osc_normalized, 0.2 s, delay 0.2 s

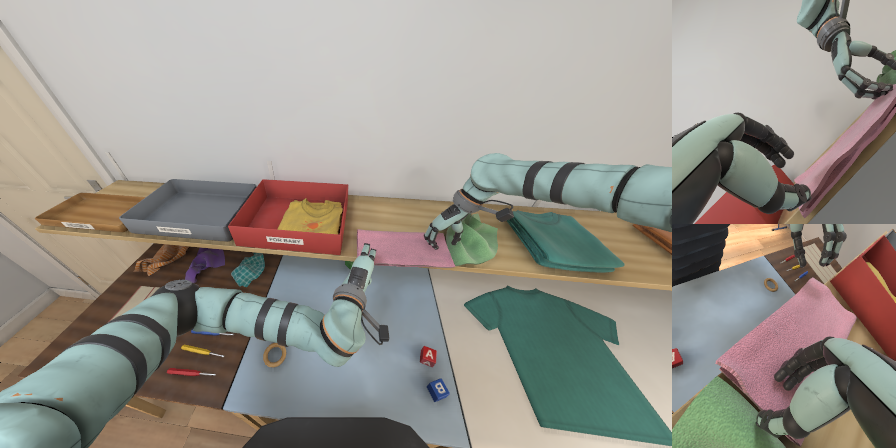R 506 -293 361, -3 -29 -96, 5 96 -29, 33, tips 13 16 104, 18 62 105, 3 63 105. L 434 -79 367, 75 -24 -61, -58 20 -79, 30, tips 12 -18 105, 18 -61 105, 4 -61 105. Base. Head 0 40. Camera 83 -2 793, 76 0 -65, 0 -100 0

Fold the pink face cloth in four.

[0.002, -0.001, -0.005, 0.000, 0.000, 0.000, 0.15, 0.000, 0.000, 0.000, 0.000, 0.000, 0.000, 0.000, 0.000, 0.000, 0.000, 0.000, 0.000, 0.000, 0.000, 0.000, 0.25, 0.000, 0.000, 0.000, 0.000, 0.000, 0.000, 0.000, 0.000, 0.000, 0.000, 0.000, 0.000, 0.000, 0.000]
